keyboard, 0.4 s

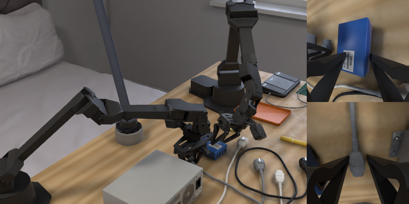R 95 803 1100, -12 99 9, -70 -2 -72, 34. L 194 782 1192, -55 83 -9, 61 47 64, 46. Camera 817, -1 46 89, 100 3 0

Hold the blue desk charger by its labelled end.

R> x6 L> x3
